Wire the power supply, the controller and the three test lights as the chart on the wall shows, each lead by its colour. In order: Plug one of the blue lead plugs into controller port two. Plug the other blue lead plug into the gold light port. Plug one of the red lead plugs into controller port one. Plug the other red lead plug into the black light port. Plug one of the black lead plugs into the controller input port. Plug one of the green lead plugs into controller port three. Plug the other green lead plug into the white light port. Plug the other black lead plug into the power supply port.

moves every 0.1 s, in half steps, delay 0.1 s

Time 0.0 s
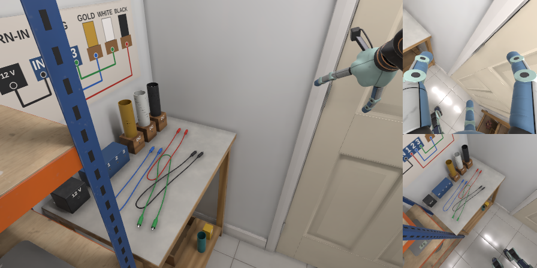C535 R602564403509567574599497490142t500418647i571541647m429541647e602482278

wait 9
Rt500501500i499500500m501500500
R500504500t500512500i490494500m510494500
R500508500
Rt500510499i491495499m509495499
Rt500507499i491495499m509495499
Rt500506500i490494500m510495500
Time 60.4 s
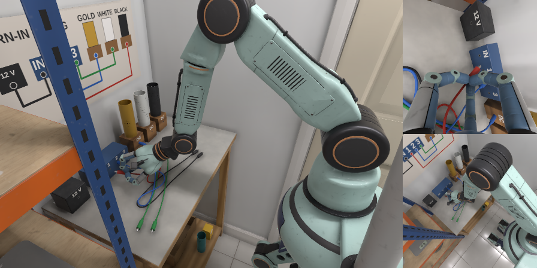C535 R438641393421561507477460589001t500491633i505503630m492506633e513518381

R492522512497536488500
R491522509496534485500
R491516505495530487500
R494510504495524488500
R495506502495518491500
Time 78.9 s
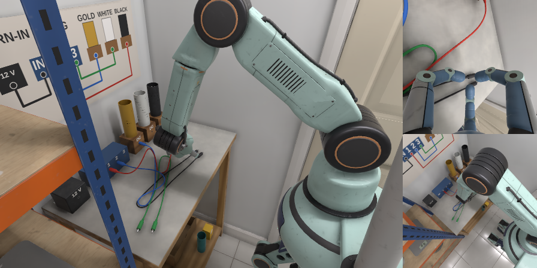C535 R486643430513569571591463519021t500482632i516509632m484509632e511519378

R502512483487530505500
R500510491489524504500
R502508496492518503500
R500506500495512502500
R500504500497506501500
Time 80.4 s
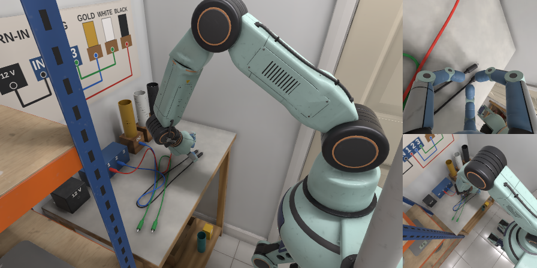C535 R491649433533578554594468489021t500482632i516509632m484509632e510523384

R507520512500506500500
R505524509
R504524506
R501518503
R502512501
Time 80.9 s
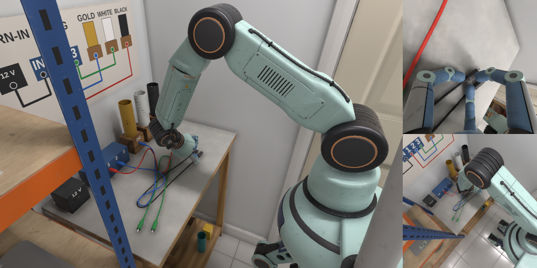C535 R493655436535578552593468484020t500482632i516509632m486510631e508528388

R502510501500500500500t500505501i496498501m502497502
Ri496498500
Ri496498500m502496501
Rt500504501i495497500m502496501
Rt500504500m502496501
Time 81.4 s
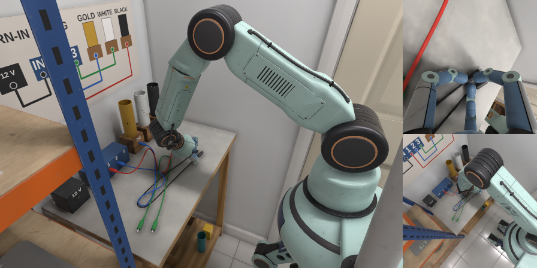C535 R493655436535578552594469484011t500488632i512507633m490508632e508528388

Rt500504500i495497500m502496501
Rt500502499i497498498m501497499
Rt500505496i493496495m505495496
hold
R504498502i493496496
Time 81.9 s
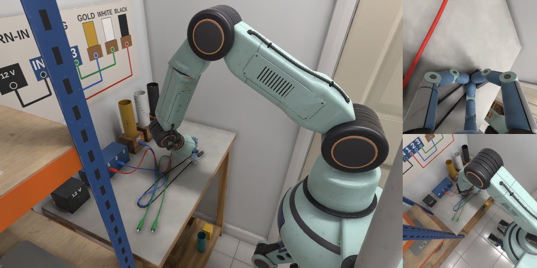C535 R493655436535578552594469484006t500490633i510506632m491507632e508528388

R504488502t500506496i494497497m506494496
R501478503i494497497m507494495
R500470500t500506496m507494494
R500472500t500507495i495497496m508494493
R500480500i494497496m509493493
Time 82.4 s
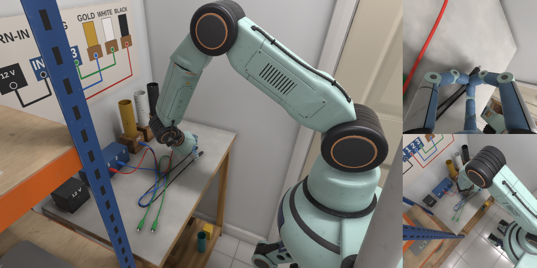C535 R493651437535578552594469484002t500491632i506503630m492507633e510525387

R500490500t500508495i493496496m509493492
hold
hold
hold
hold
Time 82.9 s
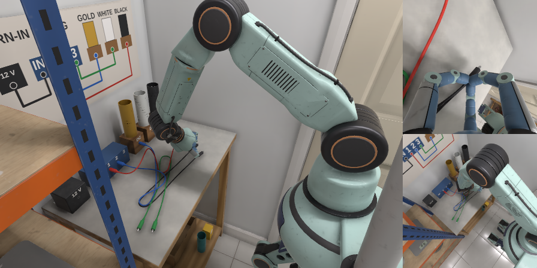C535 R493648436535578552594468484001t500491633i505503630m492507633e511523386

R498496499503494499500
R497492496506486496500
R495488491509478495500
R489486486512472495500
R482484478512468495500
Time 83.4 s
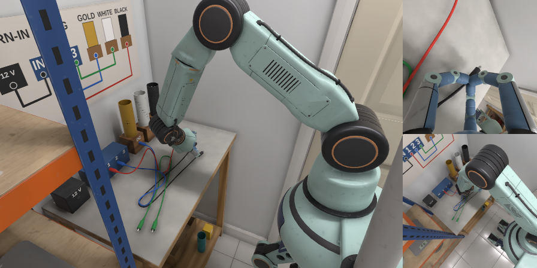C535 R492646435530574560594466494001t500491633i505503630m492507633e511522384

R476484473512466495500
R467484466513466495500
R463484462512466497500
R458486455512466499500
R452488452509466500500
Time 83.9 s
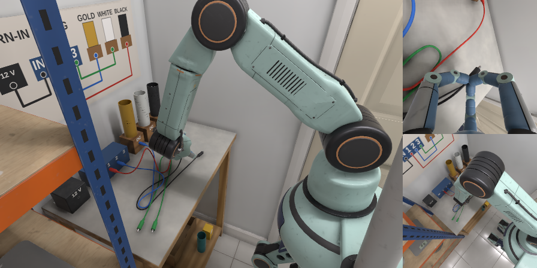C535 R482641426508564576589462523001t500491633i505503630m492507633e510519373

R447490450509464500500
R444492446506464501500
R443496443504464502500
R439498442504464502500
R439502443502464501500
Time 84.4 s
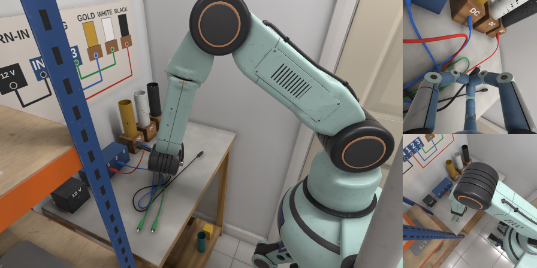C535 R467639412484560578579460547001t500491633i505503630m492507633e509519365

R438506445498462499500t500509494i492495494m511492491
R440510446496462498500t500510493i491495493m512491490
R440510449496464498500t500511492i490494492m513490488
R442512454495464497500i489493491m514490487
R445514458493464496500
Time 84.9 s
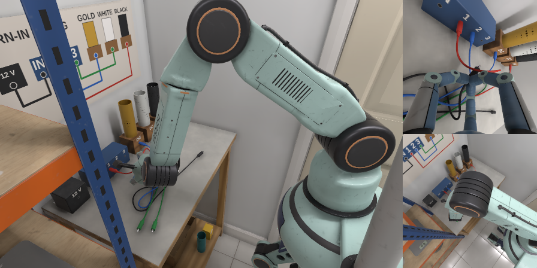C535 R449641397460562567558460571001t500491633i505503630m492507633e507520359

R449514464491464496500
R453514468490464493500
R459514475491464491500
R463512484491466491500
R473510491493470492500
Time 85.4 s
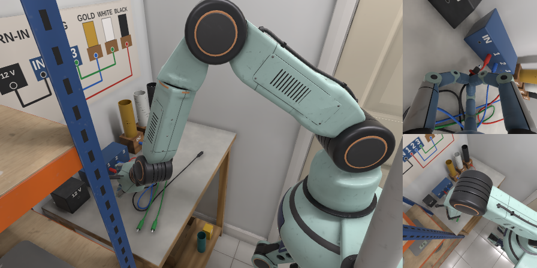C535 R436646387445570546528463589001t500491633i505503630m492507633e506521361

R479506497495474493500
R487504500494482495500t500509494i493496495m510492491
R493502501495488496500
R495502502498492499500
hold
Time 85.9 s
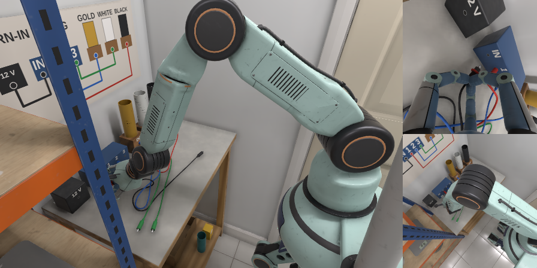C535 R432647387442575532509467594001t500491633i505503630m492507633e507521365

hold
hold
R487500505
R473500509499502497500
R468500511
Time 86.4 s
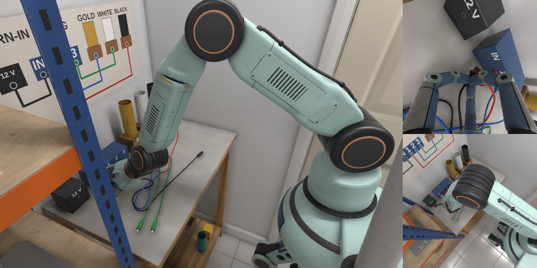C535 R429647387441575532509467594001t500491633i505503630m492507633e506522366

R471500510
R479500507
R486498506
R488498505
R488500505
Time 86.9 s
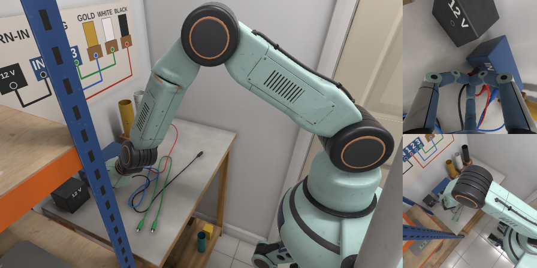C535 R423647390442575532509467594001t500491633i505503630m492507633e505524367

R485500508i493495495m511492491
R480500508t500510492i491494493m513491489
R480500510t500511492i490494492m514491488
R479498512t500512491i490494492m515491487
hold
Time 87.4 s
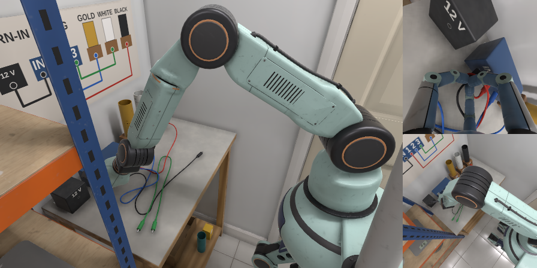C535 R422648390443576532509467594001t500490633i503502629m490505633e504525367

hold
R488500507
R493500505
R496502503
R498500504
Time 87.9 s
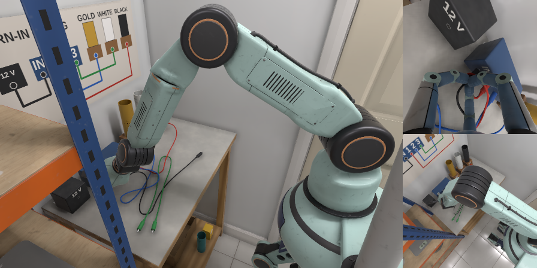C535 R422647390443576532509467594001t500490633i503502629m490505633e504525367

R496500503
R496500503t500513491
hold
hold
R508500497
R519502494
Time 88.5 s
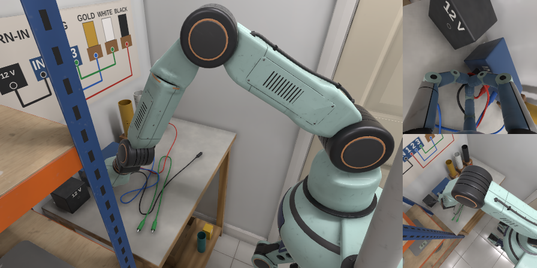C535 R422647390442575532509467594001t500490633i503503630m490505633e504525367

R528504489t500511492i492495493m514492489
R532504489t500509494i494496496m512493491
R534506490
R529506490
R519504494i493495495
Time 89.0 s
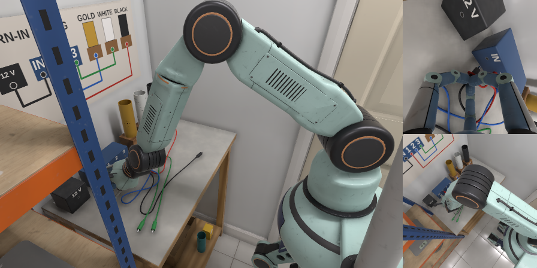C535 R430648387442575532509467594001t500491634i504503630m491506634e506522366

R509502495
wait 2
R500500500
hold
R499500502
R488500507501498503500
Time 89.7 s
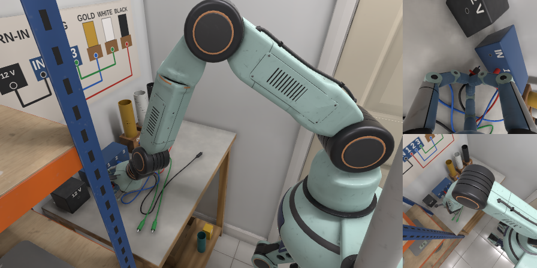C535 R431649387442575532509467594001t500491634i504503630m491506634e506522366

R476500513503496504500
R472500515503494504500
R474498516
R480498513501498503500
R486500506
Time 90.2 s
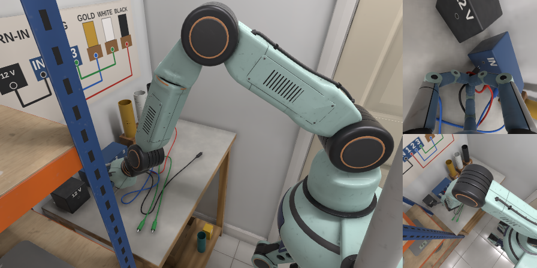C535 R425649390439573531507466594001t500491634i504503630m491506634e505524368

R489500504
R488500505
R488498505
R488498505t500511492i492495494m513492489
R488498505i491494493m515491488
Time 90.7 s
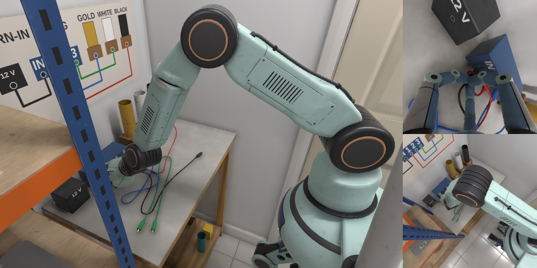C535 R424649391439573531507466594001t500491634i504503630m491506634e504526368

R488500505t500513490i490494491m516490486
hold
Rt500513491
R490498506
R499498502
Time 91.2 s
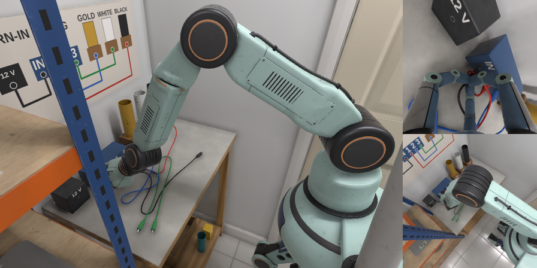C535 R424649391439573531506466594000t500491634i504503630m491506634e504526369

R511500496
R521500488
R528496483t500510493i494495495m512492490
R529494481
R528494485
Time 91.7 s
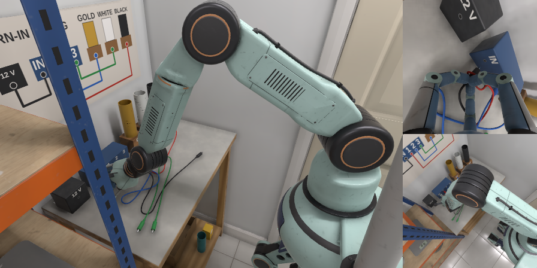C535 R428648388439573531507466594000t500491634i504503630m491506634e505523367

R518498491i493495495
R508500497
R503500499
hold
hold
R487500505500498500500
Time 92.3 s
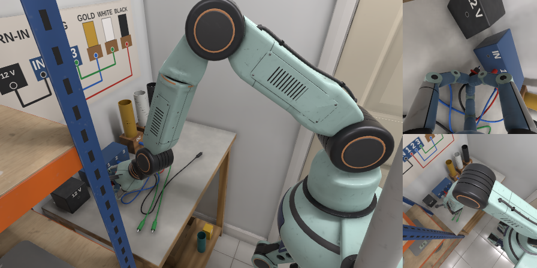C535 R432647386439573531507466594000t500491634i504503630m491506634e507521366

R473500509500496500500
R469500514
R472500513500498500500
R480498510500498500500
R488498507
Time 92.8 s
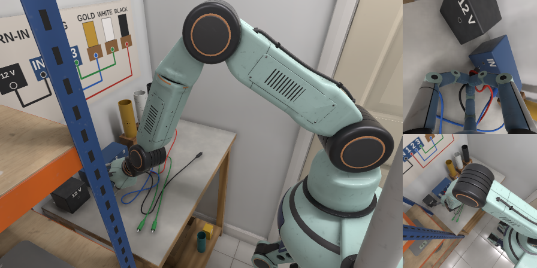C535 R426647389438573530505465594000t500491634i504503630m491506634e505523368

R488500505
R489500504
R489500504
R491500505t500511492i492495493m513492489
Rt500512491i491494492m515491487
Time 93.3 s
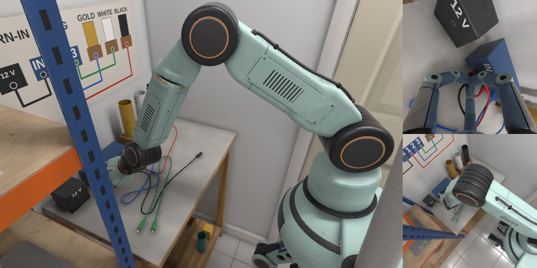C535 R423647390438573529504466594000t500491634i504503630m491506634e505525369

Rt500513490i490493491m516490486
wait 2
R489500504
R486500506
R482498509
R480498510
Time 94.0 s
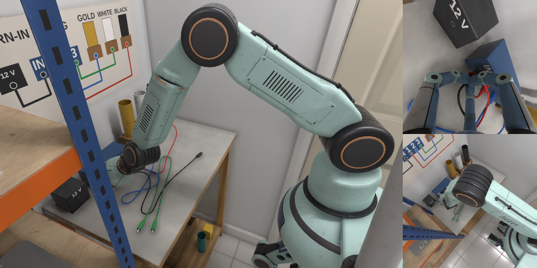C535 R422648390439573529504466594000t500491634i504503630m491506634e505525369

hold
hold
R494500504
R500500500
R503500499
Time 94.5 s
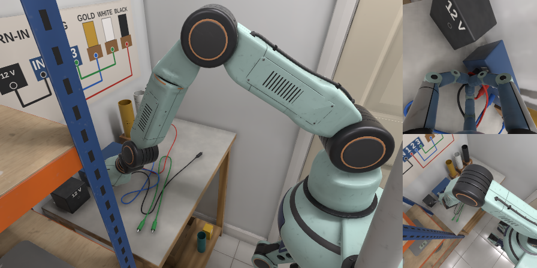C535 R421647391438573529504466594000t500491634i504503630m491505634e504525369

R505500498
hold
hold
Ri489493491
hold
hold
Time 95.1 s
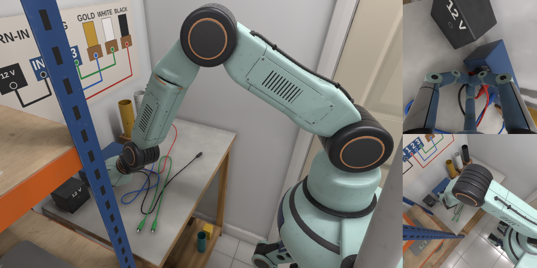C535 R422647391438573530504466594000t500491634i504503630m491506634e505525369

R505498498t500508493i494496494m511493490
R506498496t500500496i503500499m503498495
Rt500494499i509504502m496501498
Rt500493500m495502500
Rt500494501m494502501
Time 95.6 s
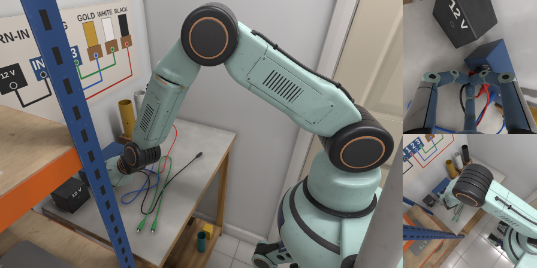C535 R423647390438573530504466594006t500488632i509505631m490506632e505525369

Rt500498500i503502501
Rm499500500
hold
R502498501500498500500t500497500i503502500m498502500
R504494500502492501500
R507490499503486504500
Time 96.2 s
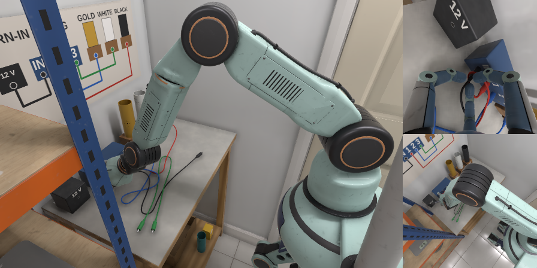C535 R423647390438573529503465594017t500483632i514508632m486508632e505524369

R511486496501478507500
R514484494503472508500
R518484491503470508500
R521484488502468510500
R523486485500464509500
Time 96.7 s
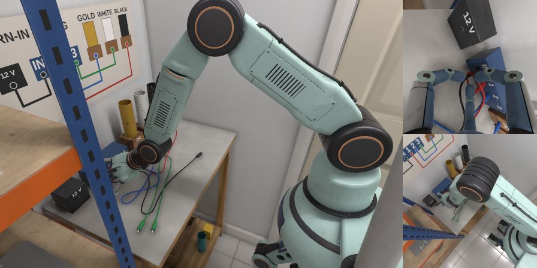C535 R426643389429568517486463592021t500481632i516509632m484509633e508521373

R525490485500464509500
R526490484499464506500
R527492482499464506500
R528494480499464506500
R529498481498464504500
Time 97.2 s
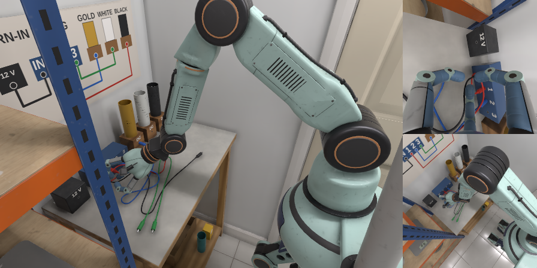C535 R433639383422562490457460581021t500481633i516509632m484509633e513518381

R529498481498464504500
R528500478498464504500
R528502478500464500500
R528504478501464498500
R528504478501464498500
